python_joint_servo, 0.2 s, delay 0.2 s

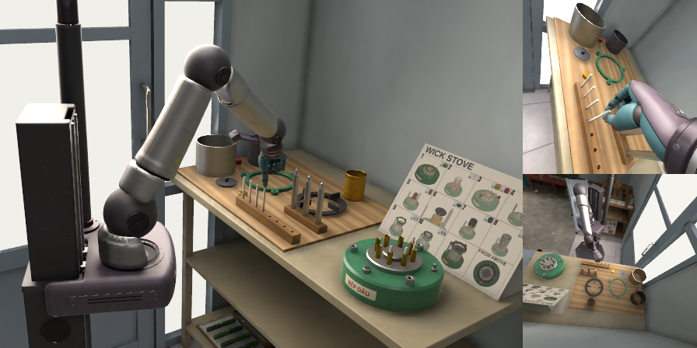R joints -15 29 25 99 30 24 -62, 451 374 139, 2 5 -100, 32 95 6, 0, tips 15 40 124, 16 57 125, 6 44 70, -10 40 62, -21 40 56. Torso joints 615. Base. Camera 64 -1126 776, 22 90 -37, 97 -22 6
arm.servo_j([-0.266, 0.504, 0.431, 1.729, 0.521, 0.422, -1.082])
arm.gripper.move(0.000)
arm.move_thumb(0.015, 0.040, 0.124)
arm.move_index(0.016, 0.057, 0.125)
arm.move_middle(0.006, 0.044, 0.070)
arm.move_ring(-0.010, 0.040, 0.062)
arm.move_little(-0.021, 0.040, 0.056)
torso.move(0.615)
base.move(0.000, 0.000, 0.000)

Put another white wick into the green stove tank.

arm.servo_j([-0.169, 0.424, 0.367, 1.670, 0.514, 0.562, -1.038])
arm.move_thumb(0.017, 0.051, 0.120)
arm.move_index(0.018, 0.044, 0.121)
arm.move_middle(0.006, 0.044, 0.065)
arm.move_ring(-0.010, 0.042, 0.057)
arm.move_little(-0.021, 0.040, 0.053)
